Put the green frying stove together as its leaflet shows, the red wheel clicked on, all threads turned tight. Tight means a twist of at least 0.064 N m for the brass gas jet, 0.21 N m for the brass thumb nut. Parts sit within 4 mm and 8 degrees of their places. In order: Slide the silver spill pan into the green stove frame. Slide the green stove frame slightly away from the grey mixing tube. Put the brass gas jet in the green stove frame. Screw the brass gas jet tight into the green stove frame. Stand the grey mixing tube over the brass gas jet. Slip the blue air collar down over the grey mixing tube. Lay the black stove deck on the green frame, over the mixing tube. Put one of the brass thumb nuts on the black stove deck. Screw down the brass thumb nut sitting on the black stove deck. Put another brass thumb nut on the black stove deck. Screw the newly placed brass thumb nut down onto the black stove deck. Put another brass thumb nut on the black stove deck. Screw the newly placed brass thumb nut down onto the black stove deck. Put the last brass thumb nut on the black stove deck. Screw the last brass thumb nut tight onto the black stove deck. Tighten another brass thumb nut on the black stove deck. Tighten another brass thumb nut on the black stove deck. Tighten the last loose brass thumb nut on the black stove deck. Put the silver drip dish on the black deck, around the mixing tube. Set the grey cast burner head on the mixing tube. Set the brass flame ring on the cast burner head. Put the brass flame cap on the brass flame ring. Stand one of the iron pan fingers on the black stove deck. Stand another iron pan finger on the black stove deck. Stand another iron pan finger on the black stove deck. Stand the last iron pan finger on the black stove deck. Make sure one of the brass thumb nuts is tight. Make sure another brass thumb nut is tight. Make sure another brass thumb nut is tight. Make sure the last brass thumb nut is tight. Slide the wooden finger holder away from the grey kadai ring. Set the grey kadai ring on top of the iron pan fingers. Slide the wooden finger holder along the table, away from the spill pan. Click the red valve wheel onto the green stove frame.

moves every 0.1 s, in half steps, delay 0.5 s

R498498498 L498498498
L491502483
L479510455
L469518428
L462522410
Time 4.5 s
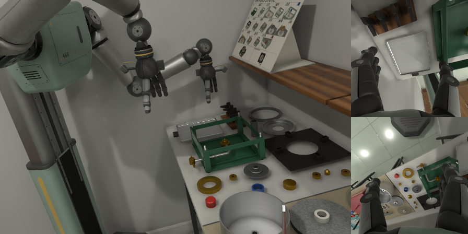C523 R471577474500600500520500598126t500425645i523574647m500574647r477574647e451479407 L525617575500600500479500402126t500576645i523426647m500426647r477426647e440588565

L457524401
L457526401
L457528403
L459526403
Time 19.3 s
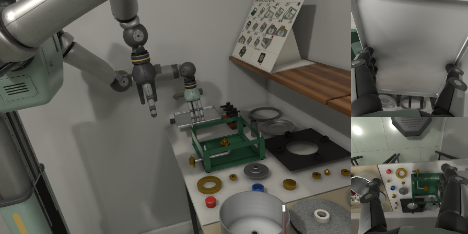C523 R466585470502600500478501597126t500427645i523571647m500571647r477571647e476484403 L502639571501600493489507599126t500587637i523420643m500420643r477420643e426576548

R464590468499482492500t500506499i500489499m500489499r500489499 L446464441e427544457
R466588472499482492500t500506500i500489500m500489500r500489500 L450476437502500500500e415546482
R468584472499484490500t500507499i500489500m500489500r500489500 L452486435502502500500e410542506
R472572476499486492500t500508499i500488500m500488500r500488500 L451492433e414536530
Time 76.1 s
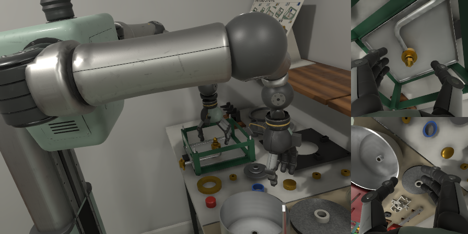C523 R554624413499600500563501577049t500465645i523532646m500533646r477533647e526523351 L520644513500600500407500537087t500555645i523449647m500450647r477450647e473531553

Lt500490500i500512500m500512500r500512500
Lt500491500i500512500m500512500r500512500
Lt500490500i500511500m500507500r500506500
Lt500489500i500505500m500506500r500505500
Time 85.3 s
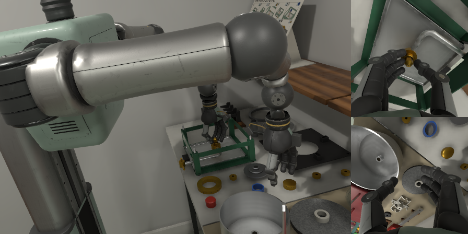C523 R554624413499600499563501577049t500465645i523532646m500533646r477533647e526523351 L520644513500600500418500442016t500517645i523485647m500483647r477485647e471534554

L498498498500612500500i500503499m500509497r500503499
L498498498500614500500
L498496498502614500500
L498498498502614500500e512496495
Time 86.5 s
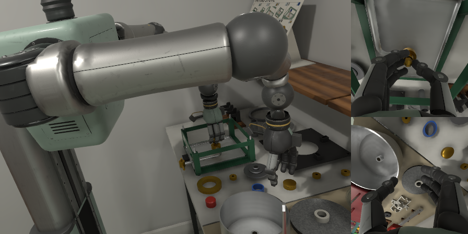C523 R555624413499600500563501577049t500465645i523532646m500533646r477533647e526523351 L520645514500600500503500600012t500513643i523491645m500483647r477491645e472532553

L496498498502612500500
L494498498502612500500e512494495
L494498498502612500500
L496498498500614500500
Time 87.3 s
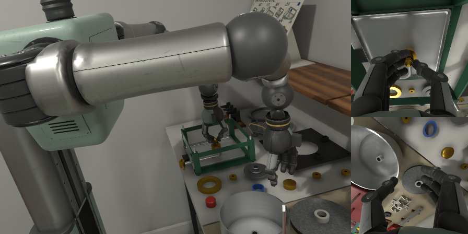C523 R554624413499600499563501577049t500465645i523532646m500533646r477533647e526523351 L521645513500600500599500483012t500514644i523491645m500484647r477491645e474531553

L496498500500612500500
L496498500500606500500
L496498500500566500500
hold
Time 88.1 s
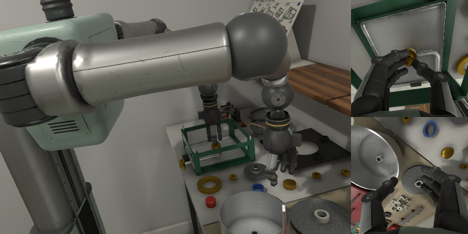C523 R554624413499600500563501577049t500465645i523532646m500533646r477533647e526523351 L520645513500600500476500403012t500514644i523491645m500484647r477491645e475529553

L498498502502496500500t500501500m500500499
L498498502502494498500i500499500m500499500r500499500
L498498502500488498500i500498500r500498500
L498498500500450500500t500500499m500498500
L498498500500408500500t500502500i500496500m500496500r500496500
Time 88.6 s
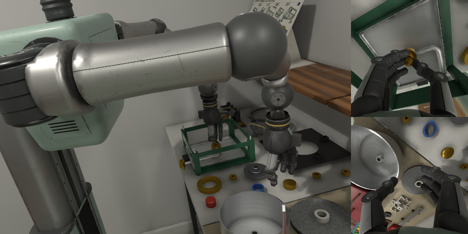C523 R554624413499600500563501577049t500465645i523532646m500533646r477533647e526523351 L520645513500600500472500404012t500514644i523491645m500484647r477491645e475529553

L500498500500388500500t500503499i500496500r500496500
L500498498498386500500e506500498
L498498498500386498500t500502499
L498498498500386498500
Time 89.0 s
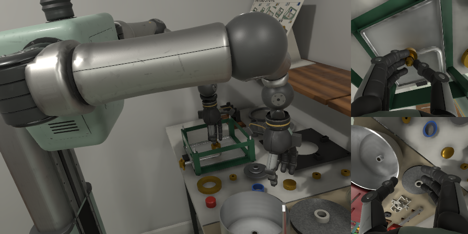C523 R554624413499600500563501577049t500465645i523532646m500533646r477533647e526523351 L520645513500600500482500402016t500516644i523490645m500483647r477490645e474530553

L496498498500386500500t500499500
L498498496500386500500i500498501r500498501
L500498496500386500500t500499501i500497501r500497501
L498498498498386500500e504500498
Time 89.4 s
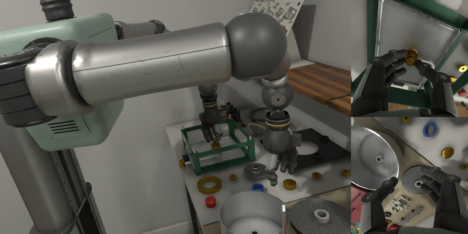C523 R554624413499600499563501577049t500465645i523532646m500533646r477533647e526523351 L520645513500600500561500420023t500520644i523486645m500480647r477486645e474530553

L498498498498386500500
L498498498500386500500
L498498498500386500500t500501501i500498501m500501500r500499501
L500498496500386500500t500501500r500498501
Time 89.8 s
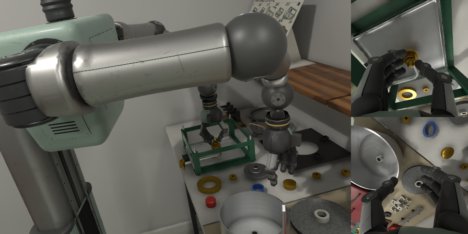C523 R554624413499600499563501577049t500465645i523532646m500533646r477533647e526523351 L520645513500600500600500495023t500520644i523485645m500479647r477485645e473532553

L500498496500386500500t500501500i500498501
L498498498500386500500t500501500e504498500
L498498500500386500500i500499500r500499500
L500496498500386498500i500499500
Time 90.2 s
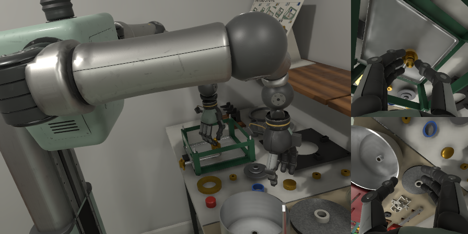C523 R554624413499600500563501577049t500465645i523532646m500533646r477533647e526523351 L520645513500600500569500573023t500520644i523483646m500479647r477483645e473532553

L498498498500388500500r500499500
L498498500500388500500
L498498498500386500500
L498498498500384498500e502498500
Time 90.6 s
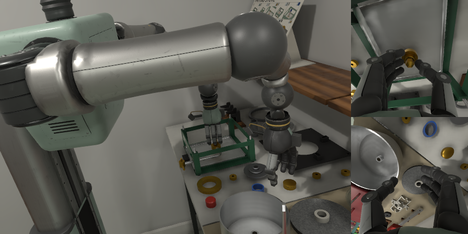C523 R554624413499600499563501577049t500465645i523532646m500533646r477533647e526523351 L520645513500600500489500599023t500521645i523481647m500480647r477481646e473533553

L498498500500386498500
L500496500498386500500
L498498498498386500500
L498498498500394500500
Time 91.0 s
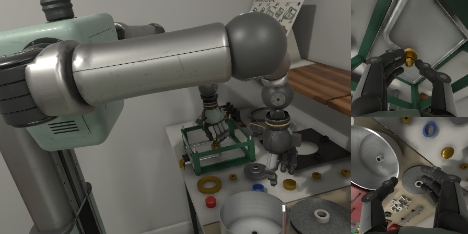C523 R554624413499600500563501577049t500465645i523532646m500533646r477533647e526523351 L520645513500600500418500557023t500521645i523481647m500480647r477481646e472534553

L496498498500432500500
L498498498
hold
hold
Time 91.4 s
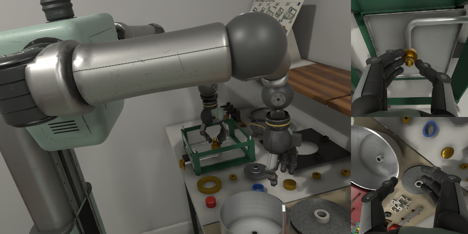C523 R554624413499600500563501577049t500465645i523532646m500533646r477533647e526523351 L520645513500600500404500474023t500521645i523481647m500480647r477480646e471534553

Lt500497500i500503500m500504500r500503500
L496498496500504500500t500495500i500505500m500506500r500505500
L496498496500506500500
L496498496502506500500t500495500i500505500m500506500r500505500
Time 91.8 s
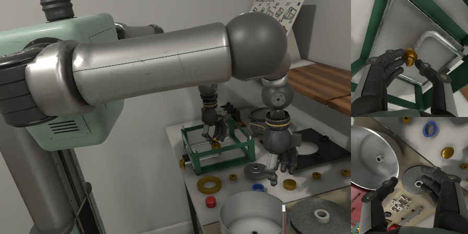C523 R554624413499600500563501577049t500465645i523532646m500533646r477533647e526523351 L520645513500600500422500438023t500521645i523481647m500480647r477480646e471535553

L496498496502510500500t500495500i500505500m500501499r500505500
L496498498500520500500t500499500i500501500m500503499r500500499
L496498498500556500500t500496498i500501499m500505498r500501499e504494500
L496498498500594500500t500493496i500502498m500508497r500502498
L498498498500610500500t500492496i500503498m500509497
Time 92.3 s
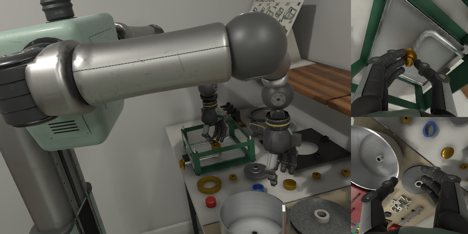C523 R554624413499600500563501577049t500465645i523532646m500533646r477533647e526523351 L520645513500600500420500440016t500517645i523485647m500484647r477485646e471535553

L498498498500612500500t500492497i500504499m500510497r500504499
L498496498500612500500
L498496498500612500500e508494497
L498498498502614500500m500511497
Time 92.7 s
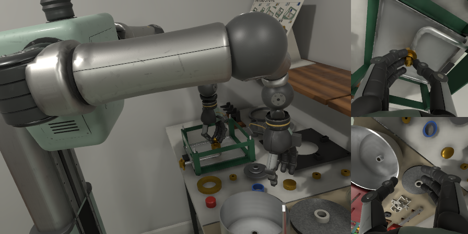C523 R554624413499600499563501577049t500465645i523532646m500533646r477533647e526523351 L519645513500600500405500468014t500514644i523487646m500483647r477487646e471534553

L498498498502612500500
L498498496500612500500
L498498496500614502500
L496498498502614502500e512494497
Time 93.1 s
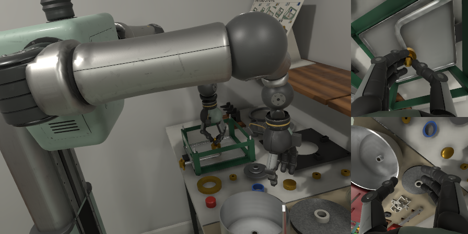C523 R554624413499600499563501577049t500465645i523532646m500533646r477533647e526523351 L520645514500600500413500550012t500513644i523491645m500483647r477491644e471533554

L496498498502614500500
L496498496502614500500
L496498498502612500500
L496498498500612502500
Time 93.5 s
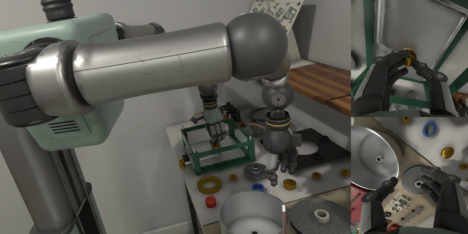C523 R555624413499600500563501577049t500465645i523532646m500533646r477533647e526523351 L520645514501600500480500598012t500513644i523492645m500484648r477491644e472533553

L494498498500612502500e512494495
L494498498502612500500
L496498498502612500500
L496498500502614500500
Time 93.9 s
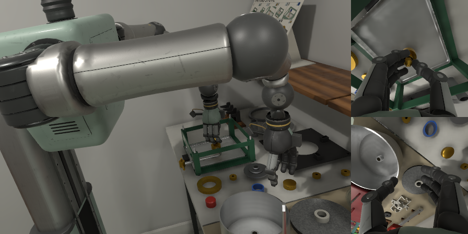C523 R555624413499600500563501577049t500465645i523532646m500533646r477533647e526523351 L521645513501600500553500585012t500513644i523492645m500484648r477491644e473532553

L496498500500614500500
L496498500500612500500e504494500
L496498500502610500500
L496498500502612498500
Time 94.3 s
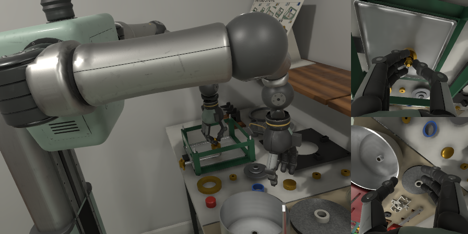C523 R555624413499600500563501577049t500465645i523532646m500533646r477533647e526523351 L521645513500600500600500506012t500514644i523492645m500484648r477491644e474531553

L496498500500612498500e504494498
L496498500500612500500
L496498500502604500500
L498498500502566500500
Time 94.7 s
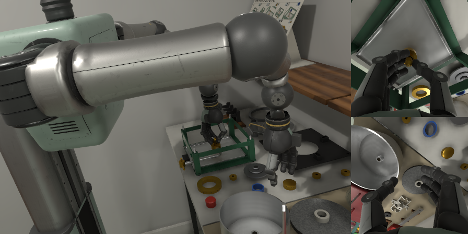C523 R554624413499600500563501577049t500465645i523532646m500533646r477533647e526523351 L520645512500600500569500428012t500514644i523492645m500484648r477491644e475530553

L498498498500522500500
L498498498500504500500
hold
Lt500494498m500508497
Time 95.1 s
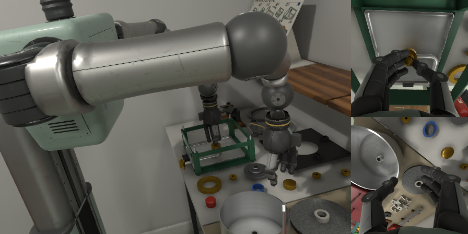C523 R554624413499600500563501577049t500465645i523532646m500533646r477533647e526523351 L520645513500600500493500400012t500514644i523492645m500484648r477491644e475529553

L498498500500498500500t500498499m500503499
L500498502500496500500t500501500m500499500
L500498502500494500500i500499500r500499500
L500498502500486498500i500498500m500499500r500498500
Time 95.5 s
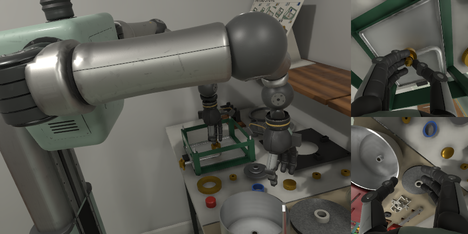C523 R554624413499600500563501577049t500465645i523532646m500533646r477533647e526523351 L520645513500600500473500404012t500514644i523492645m500484648r477491644e475529553

L498498502500448498500t500501500m500498500
L498498500500408500500t500502499i500496500m500496500r500496500
L498500498500390500500t500505500i500493501m500496500r500494501e508500497
L500498498500386500500t500505499i500492501m500497499r500493501
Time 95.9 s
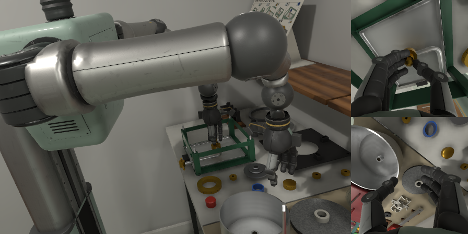C523 R554624413499600500563501577049t500465645i523532646m500533646r477533647e526523351 L520645513500600500476500403015t500516645i523492645m500483648r477491644e475529553

L500496498500386500500t500504500i500493502m500499499r500494502
L496498498500386500500t500502500m500500499r500495501
L496498498500386498500t500500501i500497501r500497501
L496498496500386498500
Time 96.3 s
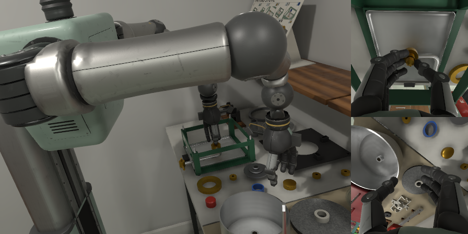C523 R554624413499600499563501577049t500465645i523532646m500533646r477533647e526523351 L520645513500600500533500406021t500519645i523488645m500480648r477487645e474530553

L498498496498386500500t500499500e506500498
L500498498498388500500
L500498498500386500500
L496498498500386500500
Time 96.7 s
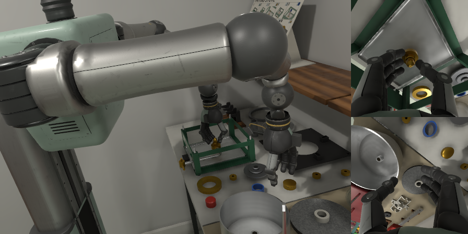C523 R554624413499600499563501577049t500465645i523532646m500533646r477533647e526523351 L520645513500600500593500464025t500522645i523481647m500480647r477481646e473531553

L498498498500386500500
L500498498500386500500
L500498496500386500500e508500497
L498498498500386500500
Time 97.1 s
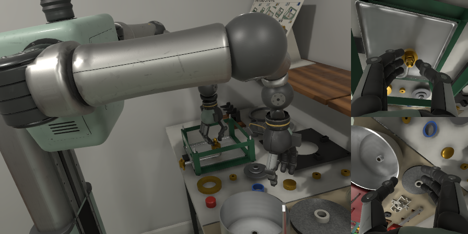C523 R554624413499600500563501577049t500465645i523532646m500533646r477533647e526523351 L520645513500600500588500547024t500521645i523480647m500480647r477481646e473532553

L498498498498388498500
L498498498498386498500
L498498498500388500500
L498498500500386500500e506500498
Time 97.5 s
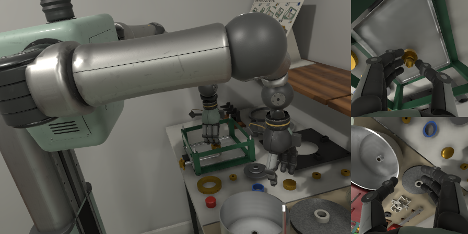C523 R554624413499600499563501577049t500465645i523532646m500533646r477533647e526523351 L520645513500600500520500598024t500521645i523480647m500480647r477481646e473533553

L500498500500386500500
L500498498500386500500
L498498498498388500500
L498498500498386500500
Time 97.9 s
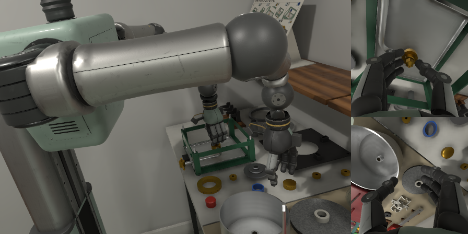C523 R554624413499600499563501577049t500465645i523532646m500533646r477533647e526523351 L520645513500600500439500579024t500521645i523480647m500480647r477481646e472534553

L498498500500386500500e504498500
L498498498500394500500
L498496496500436498500
L496498498500478500500
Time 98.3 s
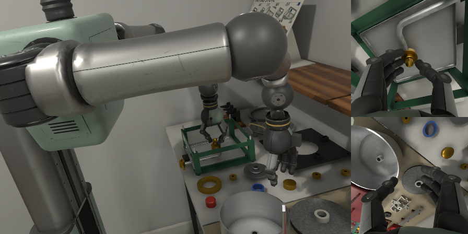C523 R555624413499600500563501577049t500465645i523532646m500533646r477533647e526523351 L520645513500600500400500506024t500521645i523480647m500480647r477481646e472534553

hold
hold
L498498498502502500500t500499500i500502500m500502500r500501500
L496496496502504500500t500495500i500505500m500505500r500504500
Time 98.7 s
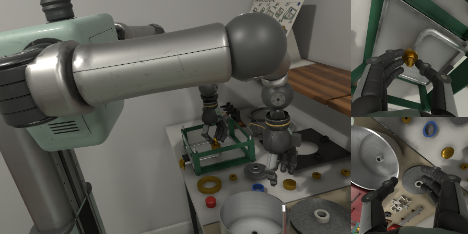C523 R554624413499600500563501577049t500465645i523532646m500533646r477533647e526523351 L520645513500600500420500439024t500521645i523480647m500480647r477481646e471534553

L496496496500506500500
L496498496500506500500i500505500m500505500r500504500
L496498496500510500500t500495500i500505500m500500499r500504500
L496498498500522500500t500495500m500500499r500504500
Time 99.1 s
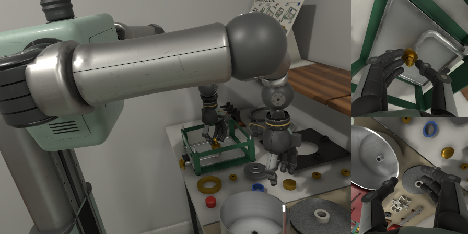C523 R554624413499600499563501577049t500465645i523532646m500533646r477533647e526523351 L520645513500600500421500438024t500521645i523481647m500480647r477481646e472534553

L498498498500556500500t500499499i500501499m500502499r500499500
L498498498500592500500t500497498i500501499m500505499r500500499
L498498500500608500500t500495497i500502498m500507499r500501499
L498498500500612500500t500492496i500504498m500508498r500504498
